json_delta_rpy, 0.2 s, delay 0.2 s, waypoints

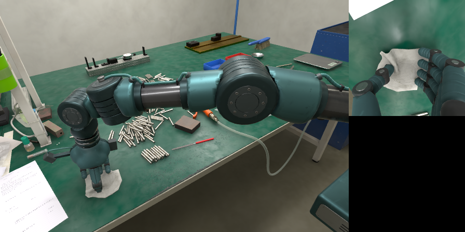R 541 646 21, 6 9 -99, 99 -16 4, 44, tips 0 -34 145, 35 28 146, 12 28 146, -12 28 146, -35 23 146. Camera 55 648 513, 72 -41 -56, -53 -85 -5

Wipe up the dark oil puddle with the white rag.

{"arm": {"position": {"x": -32.1, "y": -0.9, "z": -3.5}, "rotation": {"roll": -1.1, "pitch": 0.6, "yaw": 0.0}, "grip": 0.31, "thumb": {"thumb_x": 0.0, "thumb_y": 3.3, "thumb_z": -0.6}, "index": {"index_x": 0.0, "index_y": -1.0, "index_z": 0.0}, "middle": {"middle_x": 0.0, "middle_y": -1.0, "middle_z": 0.0}, "ring": {"ring_x": 0.0, "ring_y": -1.0, "ring_z": 0.0}, "little": {"little_x": 0.0, "little_y": 0.2, "little_z": 1.2}}}
